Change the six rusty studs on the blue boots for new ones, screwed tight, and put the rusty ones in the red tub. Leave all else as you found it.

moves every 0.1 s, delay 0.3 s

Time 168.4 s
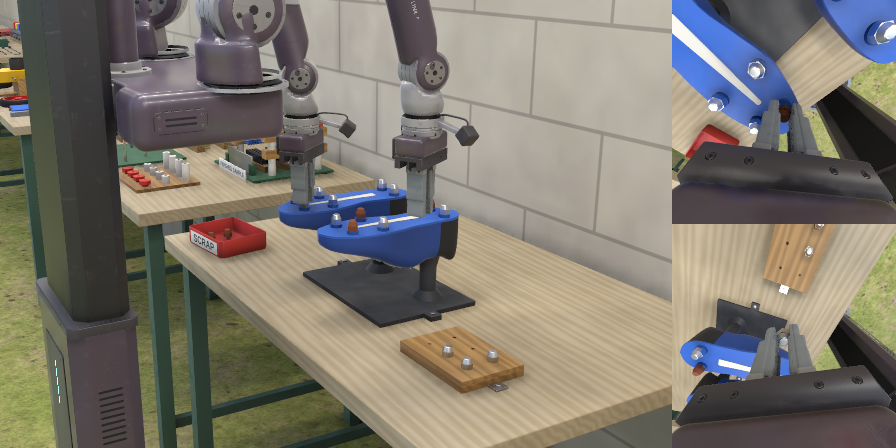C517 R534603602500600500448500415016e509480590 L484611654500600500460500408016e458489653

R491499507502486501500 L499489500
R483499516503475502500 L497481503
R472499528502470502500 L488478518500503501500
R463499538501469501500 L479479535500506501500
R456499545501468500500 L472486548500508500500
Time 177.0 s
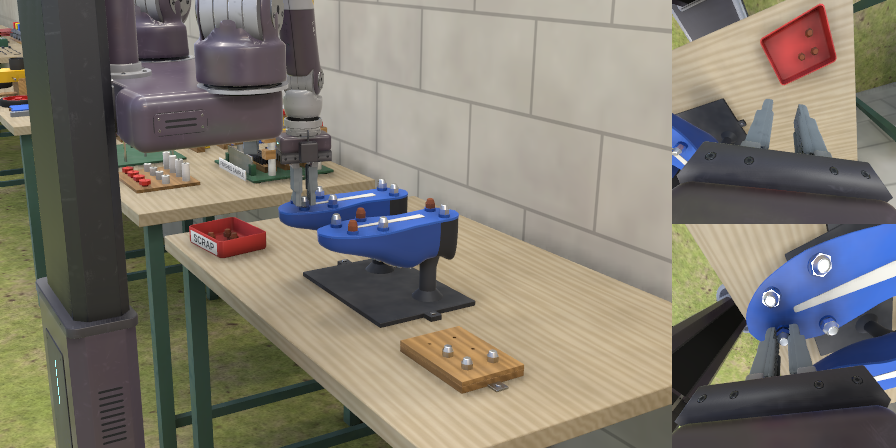C517 R484613654500600500596500528016e478492624 L454602720500600500501500600030e440483691

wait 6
R500499499500500500510 L499499499500502500500
R500499499500500500509 L500499499500514498500
R500499499500496500500 L500499499499527496500
R499500498500476500500 L500498499499533496500
R499500498501454500500 L499498498500534498500
R499500498501442500500 L499499498502535499500
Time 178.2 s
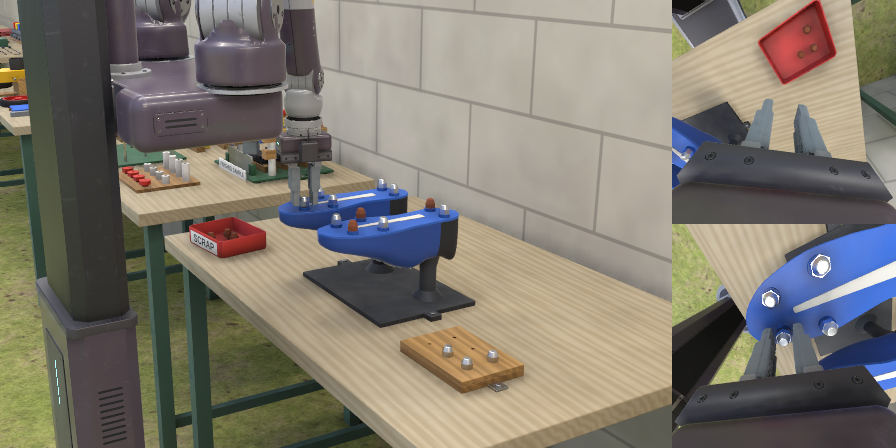C517 R484613654500600500596500529025e478492624 L454602720501600499514500599030e439483691

R500500498500440500500 L500499498502535500500
R500500498500440500500 L500499499502535500500
R500500499500440500500 L500499499501535500500
R500499499500439500500 L499499499501534499500
R500499499500439500500 L499499498502534500500
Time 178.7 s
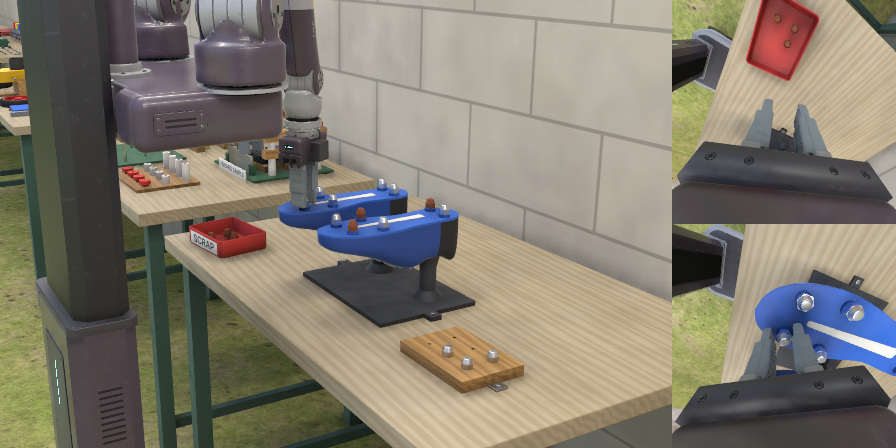C517 R484613653500600500540500592025e478492624 L454602720503600498569499573030e438483691

R499499499501439500500 L500499498502535502500
R499499498501440500500 L500499498502532504500
R500499498500440500500 L500499499502520503500e502502496
R500499499500439500500 L500499499501508501500
R500499499500439500500
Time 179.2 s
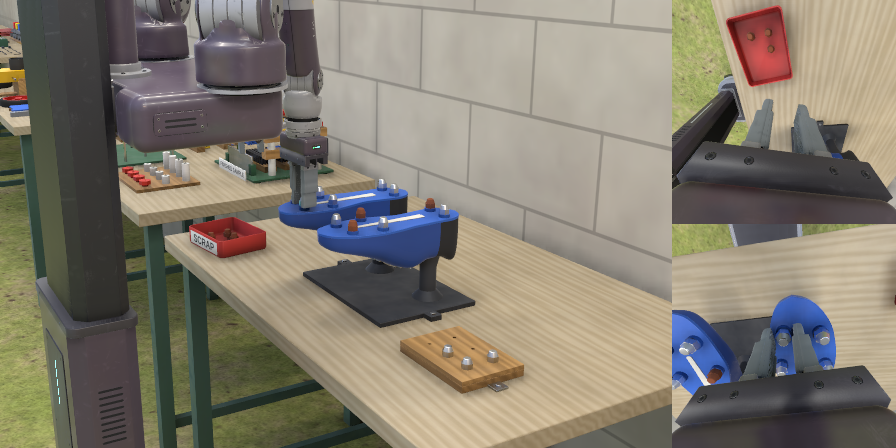C517 R484613654500600500437500578025e478492625 L454602720501600499598499518030e439483691

R500499499500439500500
R500500498500439500500
R500500499500439500500
R500500499501439500500
R499499498501440500500
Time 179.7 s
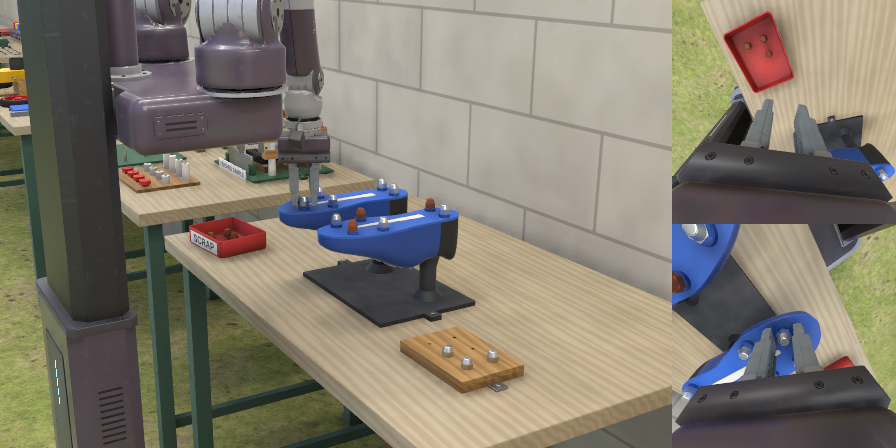C517 R484613654500600500402500480025e478492624 L454602720499600500600501506030e439484690

R499499498500440500500
R499499499500439499500
R500499499501439500500
R500499499501439500500
R500499499500440500500
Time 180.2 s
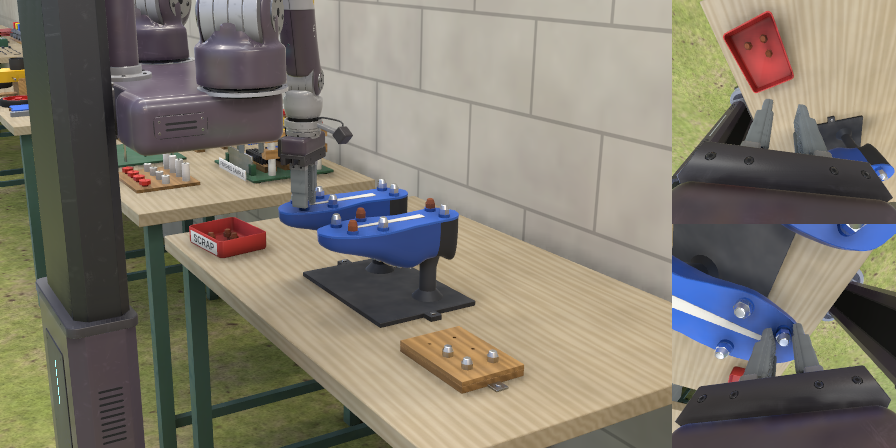C517 R484613653500600500483500401025e478492625 L454602720499600500600501506030e439484690

R500499499500443500475
R500499499501464500500
R500500499501486500500
hold
R500500499500504500500
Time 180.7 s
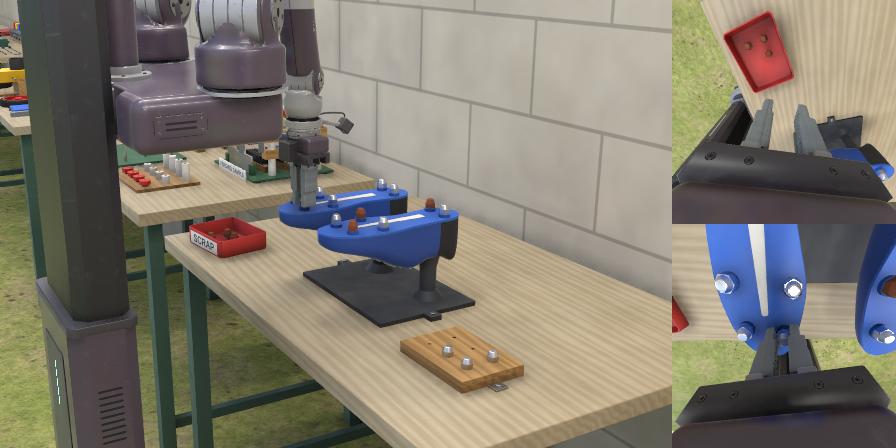C517 R484613654500600500569500427016e478492625 L454602720499600500600501506030e439484690

R500500499500525500500
R500500499500548500500
R499500499500560500500
R499500499500562500500
R499500499500562500500
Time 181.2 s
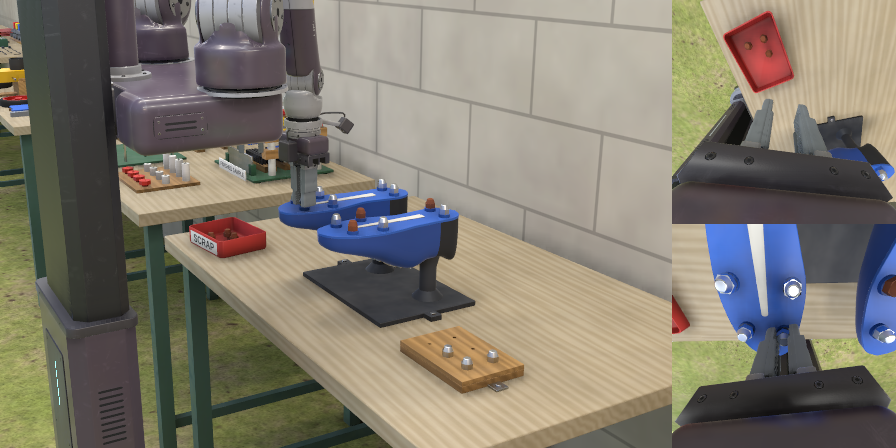C517 R484613654500600500554500416016e478492625 L454602720499600500600501506030e439484690

R499500499500562500500
R499500499500562500500
R499500499500563500500
R500500499500563500500
R500499499500563501500
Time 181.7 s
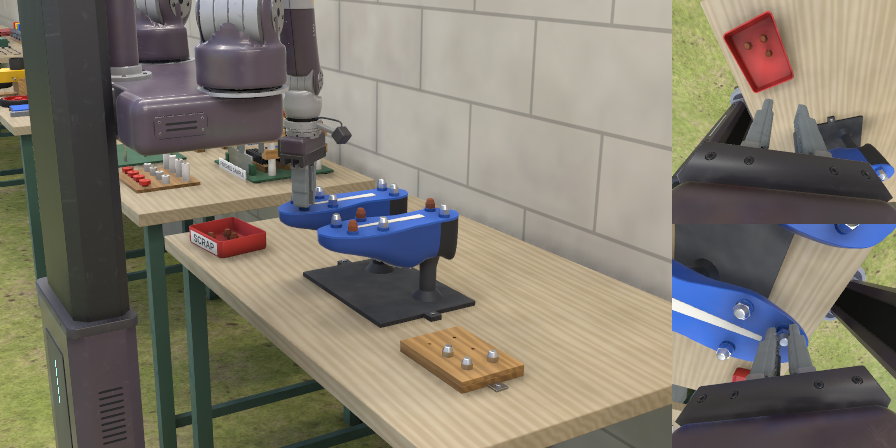C517 R484613653500600500449500414016e478492626 L454602720499600500600501506030e439484690

R500499499500562501500
R500499499500562500500
R500499499500563500500
R500499499500563500500
R500499499500563500500
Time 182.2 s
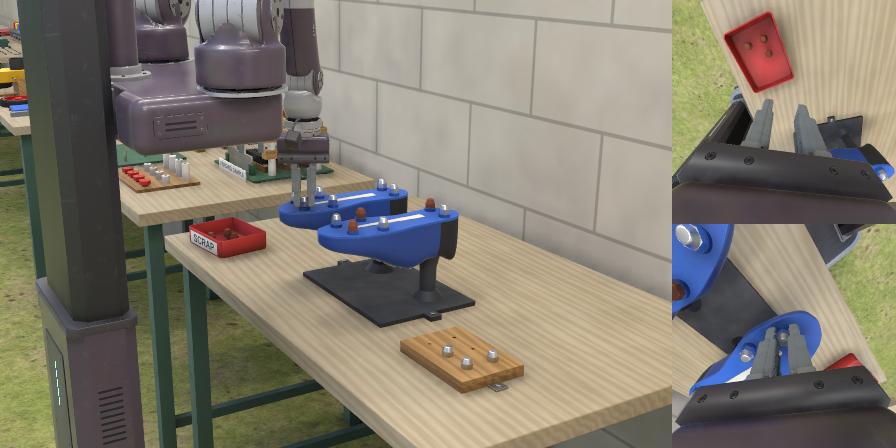C517 R484613653500600500402500520016e479491626 L454602720499600500600501506030e439484690

R500499499500562500500
R500499499500562500500
R500499499500562500500
R500499499500563500500
R500499499500563500500
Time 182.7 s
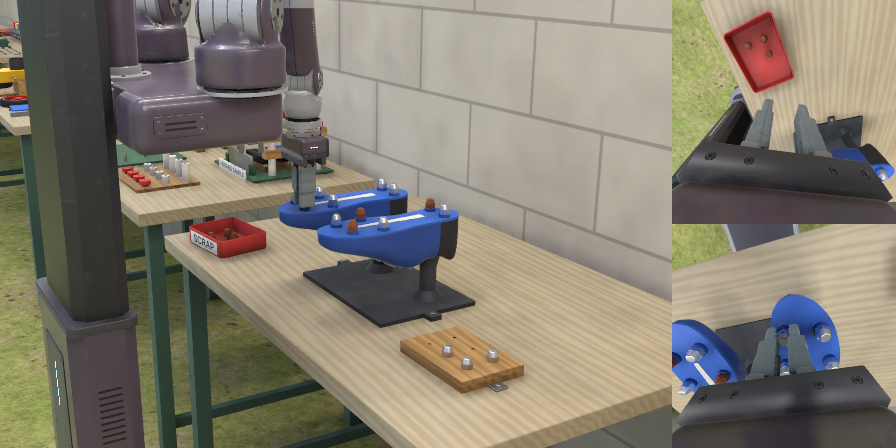C517 R484613654500600500465500594016e479491627 L454602720499600500600501506030e439484690

R500499499500562500500
R500499499500562500500
R500499499500563500500
R500499499500559500500
R500499499500537500500
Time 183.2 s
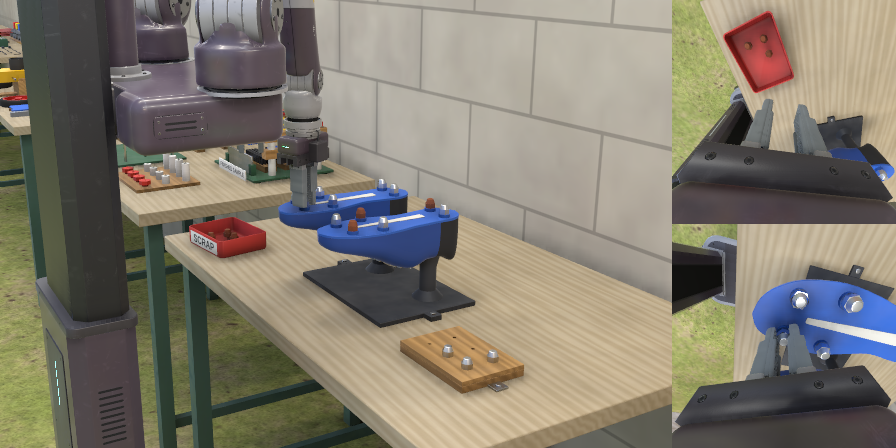C517 R484613654500600500569500573016e479491627 L454602720499600500600501506030e439484690

R500499499500515500500
hold
hold
R500499499500499500510
R500499499500500500509
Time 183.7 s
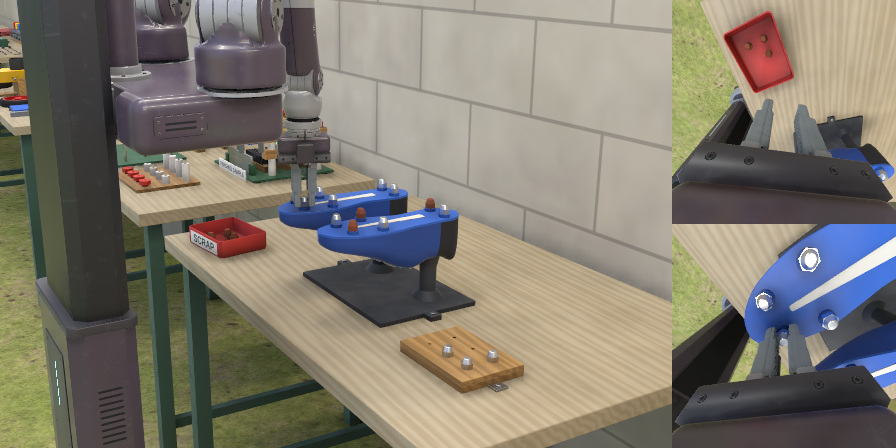C517 R484613654500600500599500513016e479491627 L454602720499600500600501506030e439484690

R500499498500500500500
hold
R499500498500496500500
R499500498500476500500
R499499499500453500500
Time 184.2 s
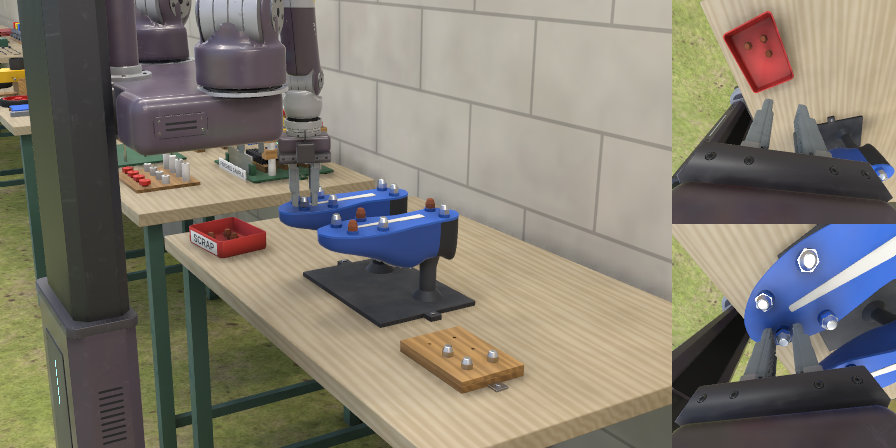C517 R484613654500600500599500514025e479491627 L454602721499600500600501506030e439484690

R500499499500442500500
R500499499500440500500
R500499498500439500500
R499499499500439500500
R500499499500439500500
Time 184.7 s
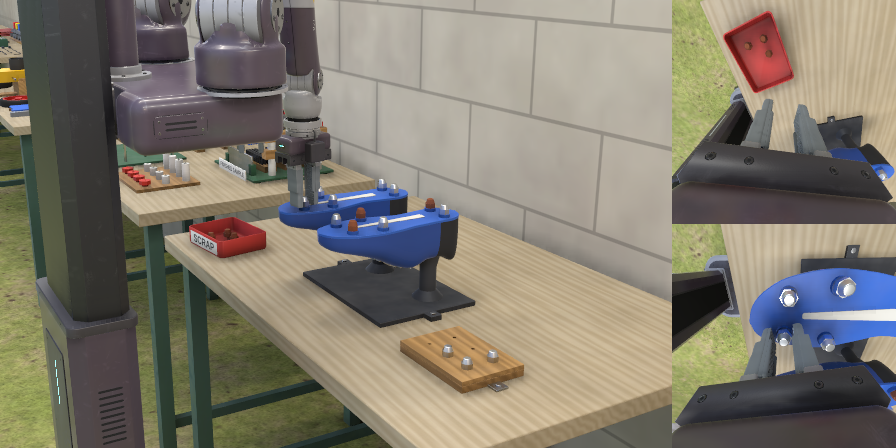C517 R484613654500600500570500571025e479491627 L454602720499600500600501506030e439484690

R500499499500439500500
R500499499500439501500
R499500499500440501500
R500500498501439500500
R500499498501439500500
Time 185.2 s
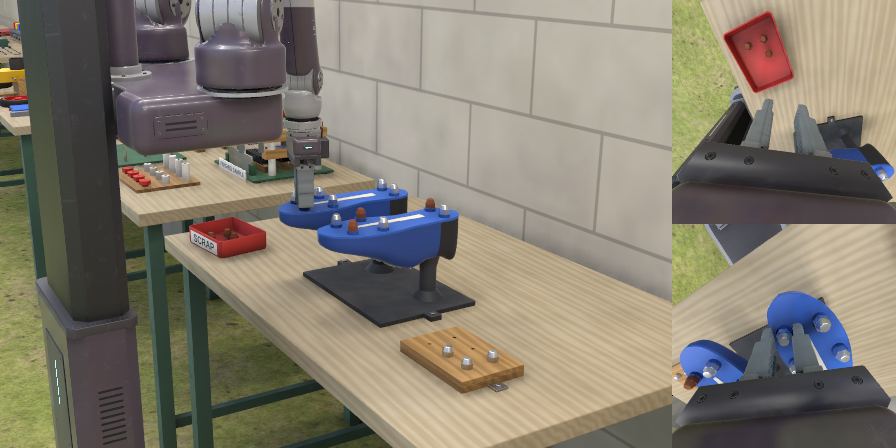C517 R484613654500600500469500595025e479491628 L454602720499600500600501506030e439484690

R500499499500439500500
R499499499500439500500
R499499499500439500500
R500499498500439500500
R500500498501440500500
